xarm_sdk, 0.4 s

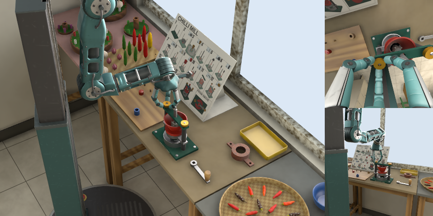R 314 89 166, 0 -1 -100, -34 -94 1, 26, tips 0 -21 153, 20 11 152, -18 10 152. Base. Camera 38 -1448 1590, 12 72 -68, 99 -17 0
arm.set_servo_cartesian([314.1, 89.1, 165.9, 179.6, 0.0, -19.6])
arm.set_gripper_position(150)
arm.move_thumb(0.0, -20.5, 152.5)
arm.move_index(19.6, 11.3, 152.4)
arm.move_middle(-18.1, 10.5, 152.0)
base.move(0.0, 0.0, 0.0)

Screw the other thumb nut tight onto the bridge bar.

arm.set_servo_cartesian([313.9, 89.0, 167.1, 175.1, -2.2, 0.6])
arm.set_gripper_position(177)
arm.move_thumb(0.0, -22.4, 152.5)
arm.move_index(20.5, 12.3, 152.3)
arm.move_middle(-20.6, 11.5, 152.0)
